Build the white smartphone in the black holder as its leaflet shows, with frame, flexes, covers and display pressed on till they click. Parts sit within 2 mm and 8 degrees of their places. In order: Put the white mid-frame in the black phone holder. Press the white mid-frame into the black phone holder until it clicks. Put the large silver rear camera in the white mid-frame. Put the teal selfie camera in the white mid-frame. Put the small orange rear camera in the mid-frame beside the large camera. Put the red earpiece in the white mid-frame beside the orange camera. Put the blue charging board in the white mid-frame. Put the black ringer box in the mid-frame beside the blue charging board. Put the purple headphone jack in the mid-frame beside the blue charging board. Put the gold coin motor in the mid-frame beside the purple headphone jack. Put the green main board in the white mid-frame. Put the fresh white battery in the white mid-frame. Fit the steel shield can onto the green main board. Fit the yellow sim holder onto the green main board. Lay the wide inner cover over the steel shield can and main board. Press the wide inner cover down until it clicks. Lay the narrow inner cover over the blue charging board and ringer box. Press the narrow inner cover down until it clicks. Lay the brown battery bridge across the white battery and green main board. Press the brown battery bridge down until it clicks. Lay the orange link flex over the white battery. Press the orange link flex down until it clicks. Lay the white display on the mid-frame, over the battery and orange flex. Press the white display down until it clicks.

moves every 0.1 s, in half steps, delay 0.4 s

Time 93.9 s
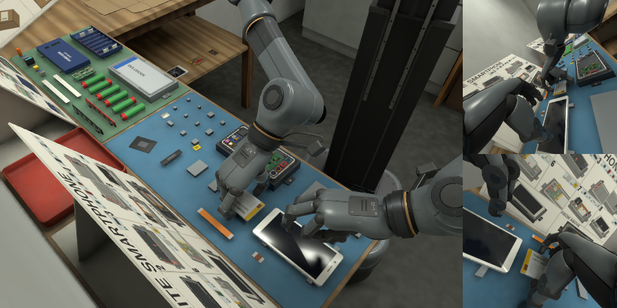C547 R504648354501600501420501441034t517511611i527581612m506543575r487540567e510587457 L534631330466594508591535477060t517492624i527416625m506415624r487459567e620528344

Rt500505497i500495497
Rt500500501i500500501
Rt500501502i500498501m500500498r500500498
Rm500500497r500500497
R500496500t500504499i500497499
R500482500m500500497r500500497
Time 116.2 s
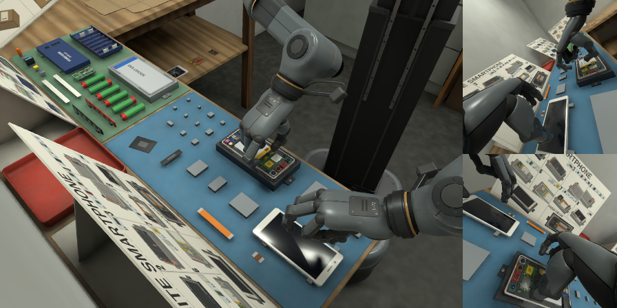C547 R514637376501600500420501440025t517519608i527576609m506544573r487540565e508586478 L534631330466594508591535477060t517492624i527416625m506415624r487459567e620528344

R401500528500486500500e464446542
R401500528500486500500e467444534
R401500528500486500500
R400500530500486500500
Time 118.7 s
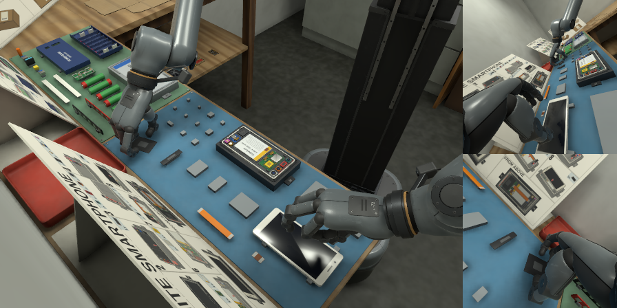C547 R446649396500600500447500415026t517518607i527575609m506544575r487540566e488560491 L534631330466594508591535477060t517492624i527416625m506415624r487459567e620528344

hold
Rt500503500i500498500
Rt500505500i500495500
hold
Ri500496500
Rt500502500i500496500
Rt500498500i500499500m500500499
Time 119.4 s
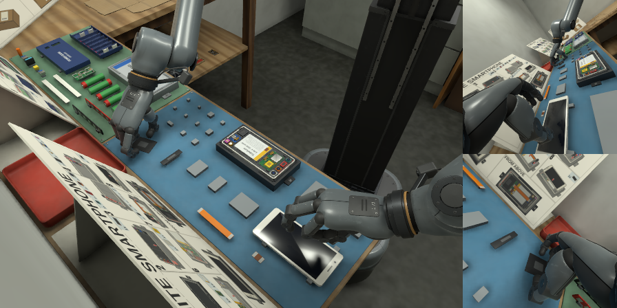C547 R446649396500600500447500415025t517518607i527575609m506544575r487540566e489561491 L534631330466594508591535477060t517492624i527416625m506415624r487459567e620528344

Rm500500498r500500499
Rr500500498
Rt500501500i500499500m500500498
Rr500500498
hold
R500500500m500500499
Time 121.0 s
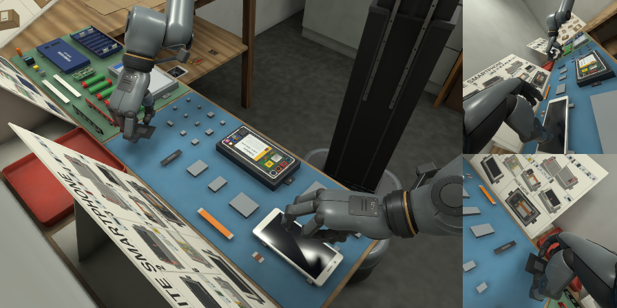C547 R449637395500600500461500408020t517521608i526570609m506544572r487540564e483547493 L534631330466594508591535477060t517492624i527416625m506415624r487459567e620528344

R594498474498462499500
R594500474499464497500
R594500474501464498500
R593498475500462500500
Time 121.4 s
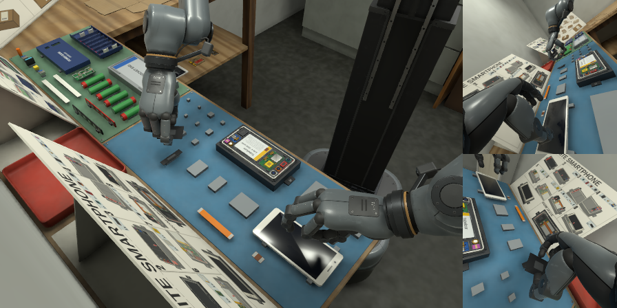C547 R467635390500600501485500401020t517521608i526570609m506544572r487540564e482544492 L534631330466594508591535477060t517492624i527416625m506415624r487459567e620528344

R593498475500464500500
R593498475501464498500
R593498475501464498500
R588500475500464500500
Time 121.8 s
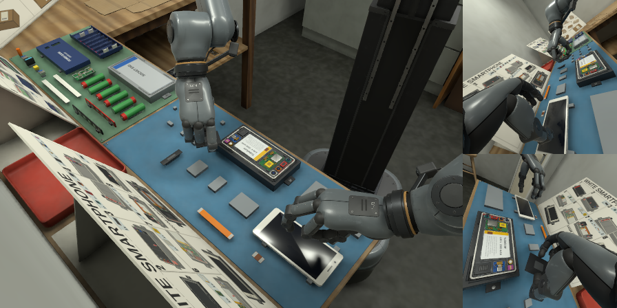C547 R487635384500600500513500401020t517521608i526570609m506544572r487540564e481545487 L534631330466594508591535477060t517492624i527416625m506415624r487459567e620528344

R580506477500468500500
R566510483500472500500
R538520490500480500500
R516526496501490498500
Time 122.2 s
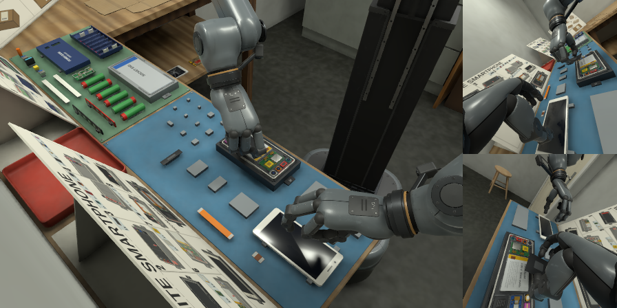C547 R507635379500600501539501408020t517521608i526570609m506544572r487540564e480548479 L534631330466594508591535477060t517492624i527416625m506415624r487459567e620528344

R503518499501496498500
R500506500
hold
hold
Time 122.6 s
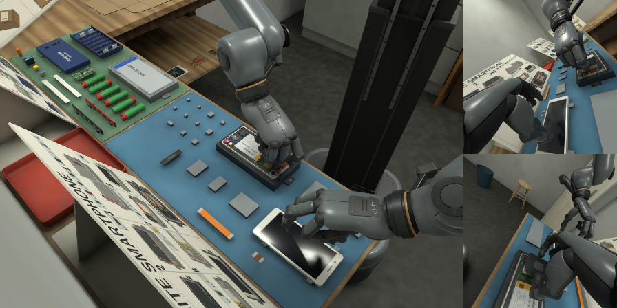C547 R521638375500600501558501418020t517521608i526570609m506544572r487540564e481553470 L534631330466594508591535477060t517492624i527416625m506415624r487459567e620528344

R500504500
R499510497
R499512497
R500508500
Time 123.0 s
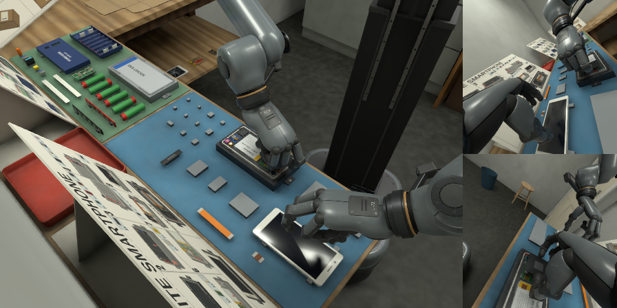C547 R522640375500600501559501419020t517521608i526570609m506544572r487540564e481554469 L534631330466594508591535477060t517492624i527416625m506415624r487459567e620528344

hold
R502502501
hold
hold
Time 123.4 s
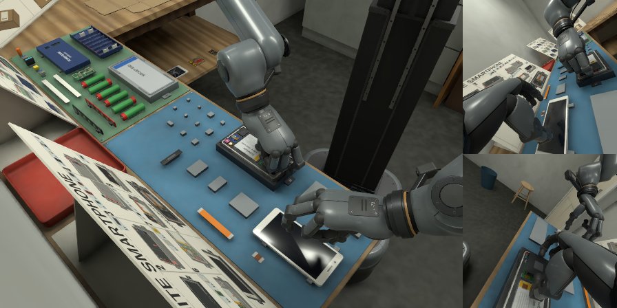C547 R521642374500600501559501419020t517521608i526570609m506544572r487540564e482555468 L534631330466594508591535477060t517492624i527416625m506415624r487459567e620528344

R500500500i500498500
hold
hold
hold
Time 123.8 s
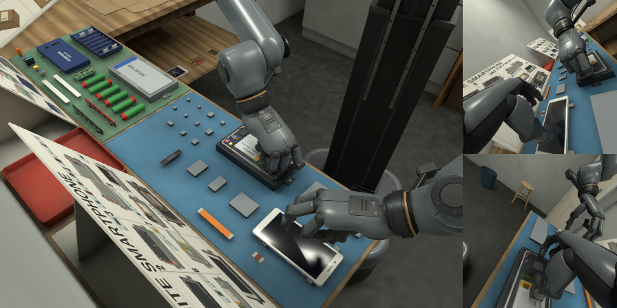C547 R522642375500600501559501419020t517521608i526570609m506544572r487540564e482555468 L534631330466594508591535477060t517492624i527416625m506415624r487459567e620528344

R500502500
Ri500499500
Rt500499500i500501500
Rt500498500i500502500
Rt500497500i500503500
Rt500498500
Ri500502500m500500501r500500501
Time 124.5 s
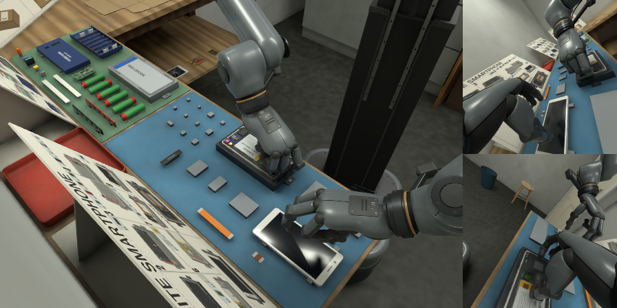C547 R522642374500600501559501419020t517521608i526570609m506544572r487540564e482555468 L534631330466594508591535477060t517492624i527416625m506415624r487459567e620528344

R500494500m500500502r500500502
R500488500t500503500i500497500m500500503r500500503
R500488500t500505500i499495500
hold
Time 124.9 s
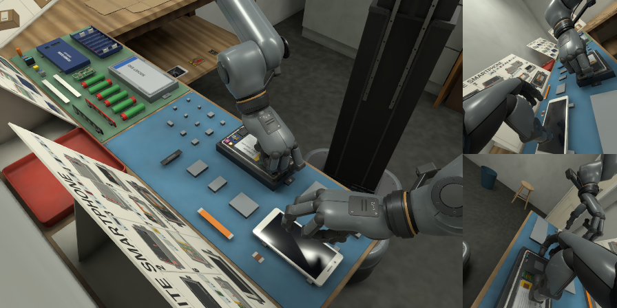C547 R521643375500600501559501419024t517518607i526573609m506544572r487540564e482555468 L534631330466594508591535477060t517492624i527416625m506415624r487459567e620528344

Rt500504500i499495500
R500500500i500496500
hold
Rt500502500
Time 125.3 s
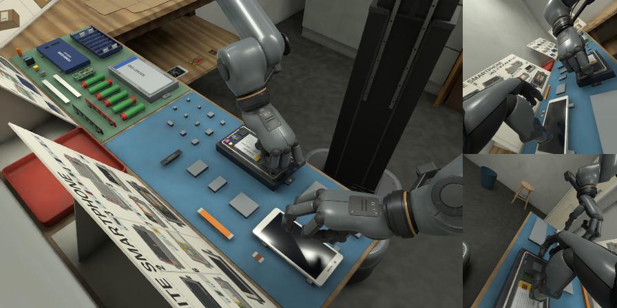C547 R522641375500600501559501419019t517521608i526570609m506544574r487540567e482554469 L534631330466594508591535477060t517492624i527416625m506415624r487459567e620528344

Rt500503500
Rt500500499i500499499m500500499r500500499
Rt500501500i500500499m500500501r500501500
R500502500i500499500m500499500r500500499
R500508500i500499500m500500499r500500499
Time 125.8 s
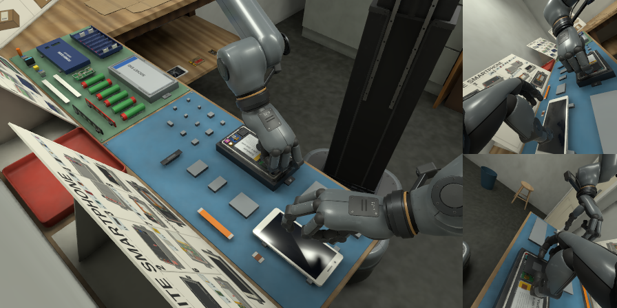C547 R522641375500600501559501419014t517525608i526565609m506544575r487540567e482554469 L534631330466594508591535477060t517492624i527416625m506415624r487459567e620528344

R501516498m500500498r500500498
R501522498t500501500i500501500m500500501r500500501
R500524500m500500501
R499522502
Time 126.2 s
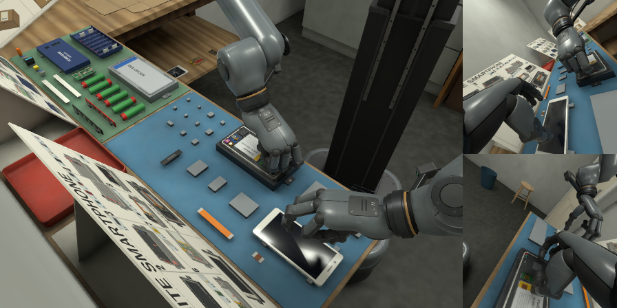C547 R521641374500600501559501419011t517527608i526565609m506544575r487541566e482554469 L534631330466594508591535477060t517492624i527416625m506415624r487459567e620528344

hold
R500522500i500502502
L500502496
R500520500t499498502i500505503 L500502496
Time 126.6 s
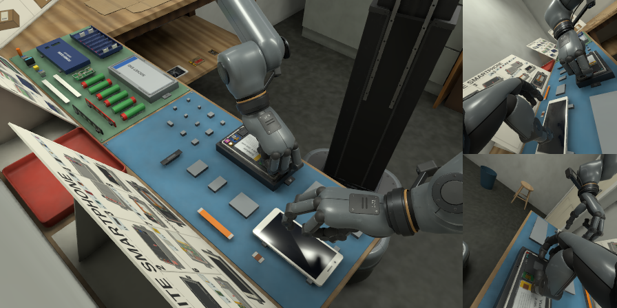C547 R522643374500600500559500419010t518528606i526564607m506544575r487540567e482556468 L534630331466594508591535477060t517492624i527416625m506415624r487459567e620528344

R500508500t499497503i500506504
R497490501500500500500i500507504
R489468503497500501500t499496503 L497502498
R476452505494500503500t500498501
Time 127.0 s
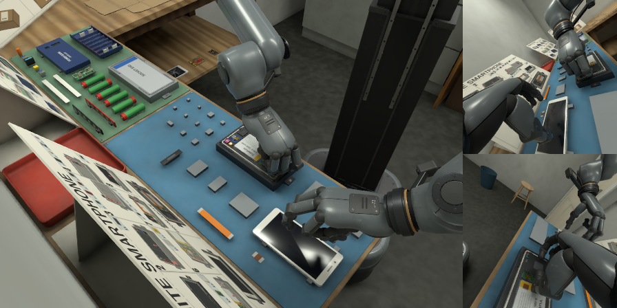C547 R522643374500600501559500419009t518528606i526563607m506544575r487540567e482556468 L534630331466594508591535477060t517492624i527416625m506415624r487459567e620528344

R455460511493500505500t501500499i500498499
R434482515493500505500t501504498i500495498
R416496513493502505500t500506499i499493498
R405502512493502505500t500502499i500498498m500500499r500500499
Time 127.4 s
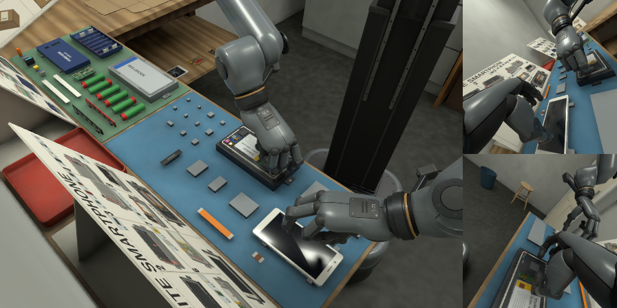C547 R520638374500600500559500419016t517525609i526570611m506544575r487540567e481554469 L534631330466594508591535477060t517492624i527416625m506415624r487459567e621528344

R401502514490500506500t500499500i500498500m500500501r500499500
R401500514489500507500t500501500i500498500r500499500
R402500517492500507500m500500501r500500501
R402502517492500507500t500500499m500500499r500501499
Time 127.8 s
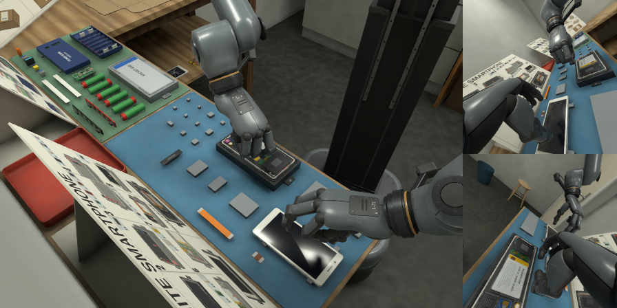C547 R505634377496600494559497419009t517529608i526565609m506544575r487540567e479545474 L534631330466594508591535477060t517492624i527416625m506415624r487459567e620528345

R407502513490500506500t500500499m500500498r500501498
R414506513492500507500t500499500m500500499r500500499 L500500500
R433520512493500505500t500501500i500499499m500500499
R454534508494500503500m500500499r500500499e507530495
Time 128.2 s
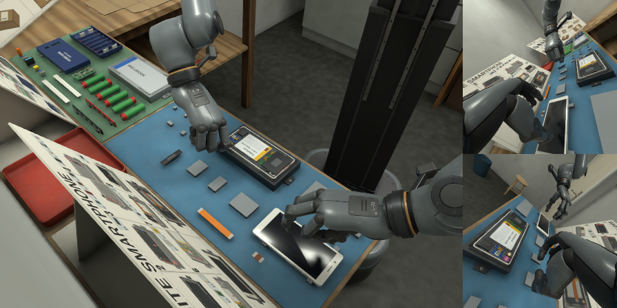C547 R483634380491599486559494419008t517529608i525563609m506544575r487540567e478540478 L534631330466594508591535477060t517492624i527416625m506415624r487459567e620528345

R476538505495500504500i500499500m500500498e507528492
R492532502e506522494
R500520500r500500499e503510495
Rt500501501i500501501m500500503r500500502
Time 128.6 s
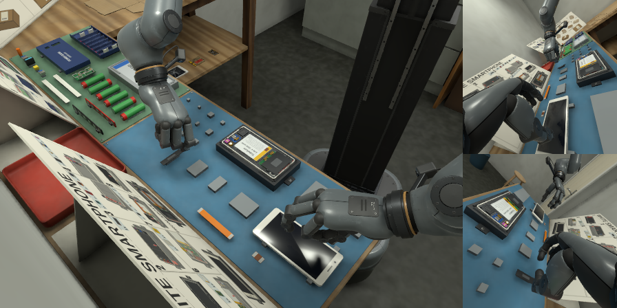C547 R467637383488597480559490420008t517529607i525562608m506544574r487540566e479543480 L534631330466594508591535477060t517492624i527416625m506415624r487459567e620528344

Ri500501500
hold
hold
R502508501
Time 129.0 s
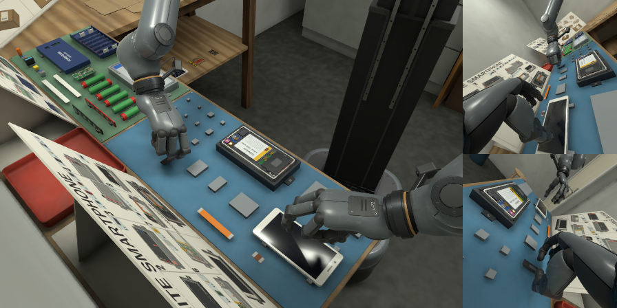C547 R465643383486597478559490420007t517530607i525561609m506544572r487541564e480548479 L534631330466594508591535477060t517492624i527416625m506415624r487459567e620528345

R502516501
R502518501
R502514501500502500500
R502510501
hold
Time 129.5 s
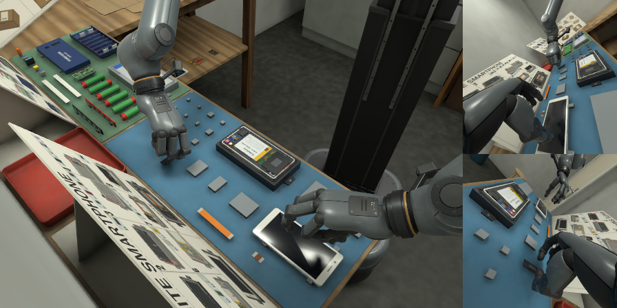C547 R465643383486597478559490420006t517530608i525562609m506544575r487541566e480548478 L534631330466594508591535477060t517492624i527416625m506415624r487459567e620528345

hold
R500500500
hold
hold
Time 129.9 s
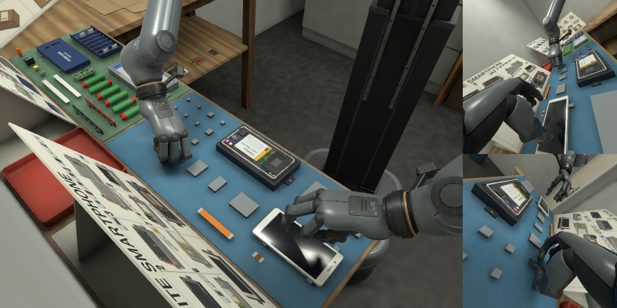C547 R465647383486597478559490420006t517530608i525562609m506544575r487541566e481550478 L534631330466594508591535477060t517492624i527416625m506415624r487459567e620528345

Rt500503500i500498501
Rt500505500i500495501
Ri500495500
Rt500503500i500494500
Rt500502500i500494500
Rt500499499i500498499m500500499
Rm500500498r500500499
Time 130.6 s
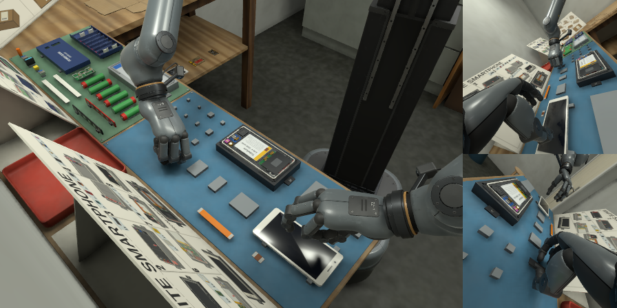C547 R465647383486597478559490420002t517534608i525559610m506544575r487541566e481550478 L534631330466594508591535477060t517492624i527416625m506415624r487459567e620528345

Rm500500497r500500498
Rt501503499i500498499
Rr500500498
Rm500500499
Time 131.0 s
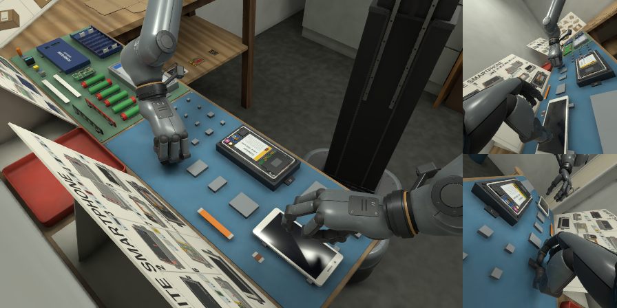C547 R465647383486597478559490420000t517533608i525556610m506544575r487541566e481550478 L534631330466594508591535477060t517492624i527416625m506415624r487459567e620528345

R500498500
R500486500t500502499
R502470501
R506452501
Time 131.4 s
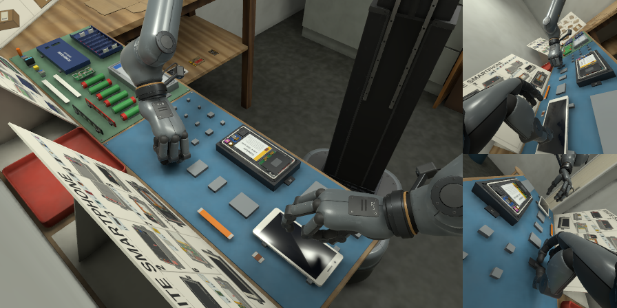C547 R465647383486597478559490420000t517533608i525557609m506544572r487541564e481550478 L534631330466594508591535477060t517492624i527416625m506415624r487459567e620528345

R516444505
R537456512
R560476521
R579492527e496458519
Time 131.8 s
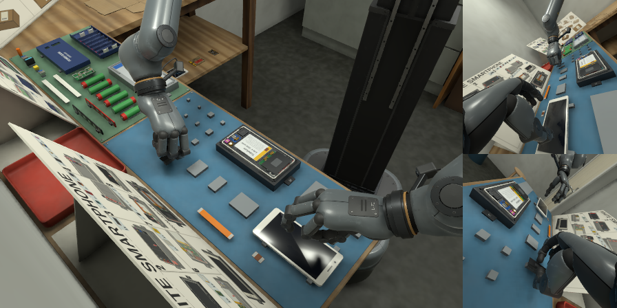C547 R465643383486597478559490419000t517533608i525557609m506544572r487541564e480548479 L534631330466594508591535477060t517492624i527416625m506415624r487459567e620528345

R587498530e496458514
R582498527e500472516
R576498524499498497500e507500527
R570500522e515526541
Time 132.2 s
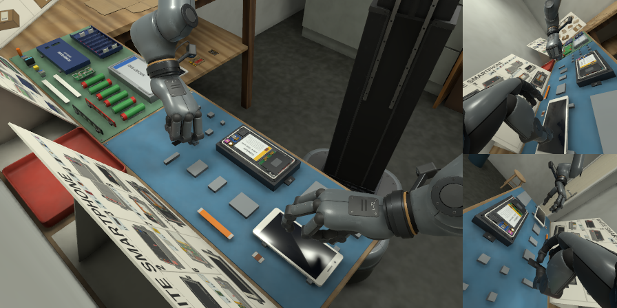C547 R475635386486597479558491419000t517533608i525556609m506544572r487541564e479539484 L534631330466594508591535477060t517492624i527416625m506415624r487459567e620528345

R562506520
R548512516
R529520510
R511524504
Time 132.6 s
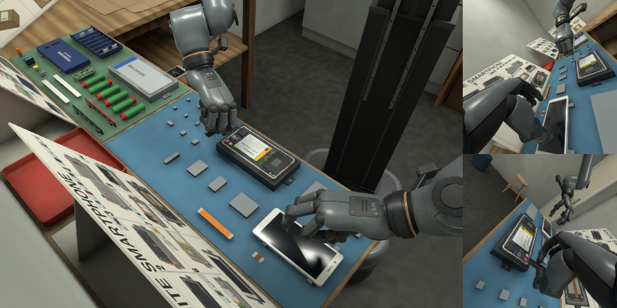C547 R492635392487597479559491420000t517533608i525556609m506544572r487541564e479534488 L534631330466594508591535477060t517492624i527416625m506415624r487459567e620528344

R503516499
hold
hold
R499504502
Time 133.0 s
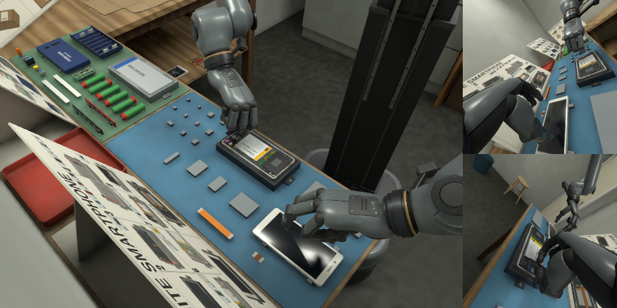C547 R500638395487597479559490420000t517533608i525556609m506544572r487541564e483542495 L534631330466594508591535477060t517492624i527416625m506415624r487459567e620528344

R497510501499502502500
R497512501
R499510502
hold
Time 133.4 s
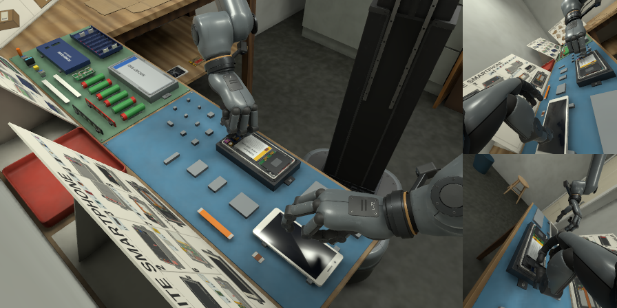C547 R501639395487597479559490420000t517533608i525556609m506544572r487541564e483544495 L534631330466594508591535477060t517492624i527416625m506415624r487459567e620528344

R500502500
hold
hold
R500502500
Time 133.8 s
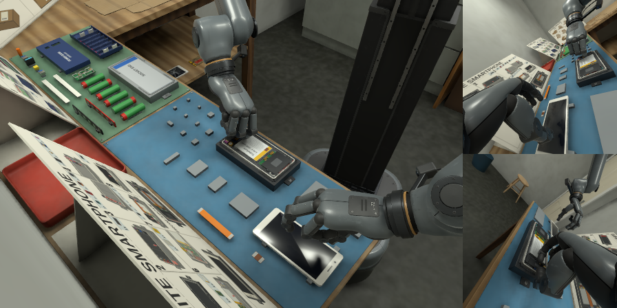C547 R500642395486597478559490420000t517533608i525557609m506544572r487541564e484546496 L534631330466594508591535477060t517492624i527416625m506415624r487459567e620528344

R500504500i500498499
Rt500501500i500499500
Rt500499500i500501500
Rt500498500i500502500
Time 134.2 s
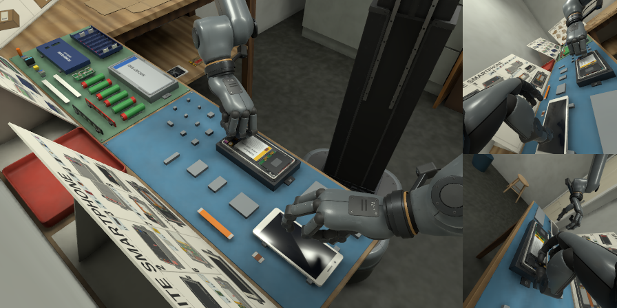C547 R500642395486597478559490420000t517533608i525556609m506544572r487541564e484546496 L534631330466594508591535477060t517492624i527416625m506415624r487459567e620528344

Rt500497500i500503500
Rt500497500i500503500
Rt500497500
hold
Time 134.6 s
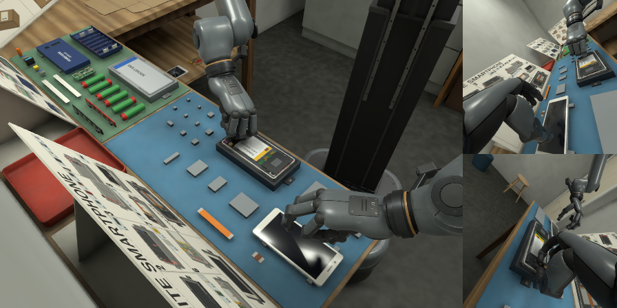C547 R500642395486597478559490420001t517533608i525557609m506544572r487541564e484546496 L534631330466594508591535477060t517492624i527416625m506415624r487459567e620528344

R502498501
R502492501t501500500i500502500m500500501
R500486500t500502500i500501500m500500502r500500502
R500488500
